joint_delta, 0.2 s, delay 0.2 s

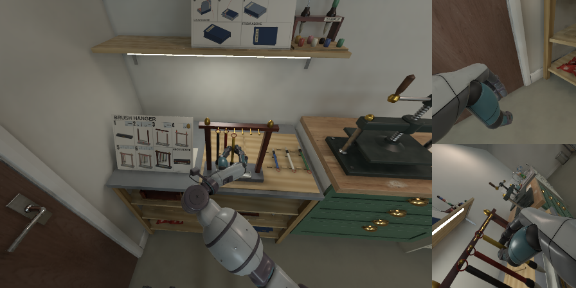R joints 18 8 -45 114 102 94 -24, 592 -87 1054, 99 -14 -3, -14 -99 0, 7, tips 21 44 153, 30 71 155, 6 72 154. L joints -6 24 -43 67 -42 -61 155, 215 324 365, 25 1 -97, -25 -97 -7, 40, tips 21 -27 153, 30 -88 154, 6 -88 155. Torso joints 554. Base. Camera 130 -2 1538, 72 -2 -70, -3 -100 0

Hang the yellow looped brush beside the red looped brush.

R516494515475514485511493t502513496i500491497m500495498 L500500500500500500500499t500500500i500500500m500500500 B500500500
